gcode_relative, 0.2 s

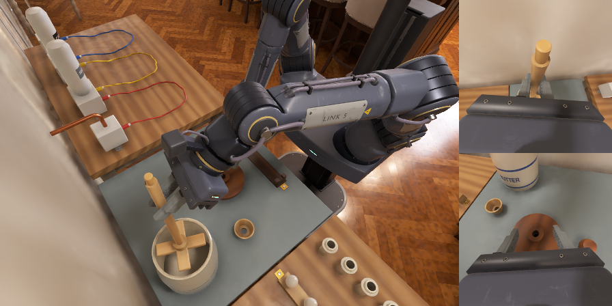R 461 -93 111, 68 31 -67, 40 -91 -2, 72. L 737 93 443, 73 -12 -67, -16 -99 0, 17. Base. Camera 754 300 858, -35 -45 -82, -80 60 2

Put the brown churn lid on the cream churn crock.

T1 G91 G1 X0.2 Y2.3 Z-4.6 A-0.3 B-1.0 C1.3 S72.0
T2 G91 G1 X0.0 Y0.0 Z0.0 A0.0 B0.0 C0.0 S0.0
